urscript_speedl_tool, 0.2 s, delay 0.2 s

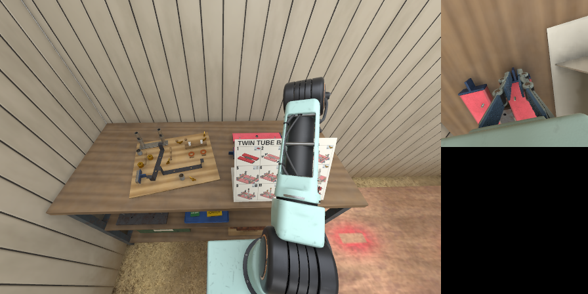R 396 692 594, 0 100 1, 2 1 -100, 16. Base. Head -2 48. Camera 728, 0 75 66, 100 0 0

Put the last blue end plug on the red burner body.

speedl(in_tool([-0.152, -0.019, -0.083, 0.00, -0.01, -0.06]), a=5)
rq_move(214)
set_base([0.000, 0.000, 0.00])
set_head([0.00, 0.00])
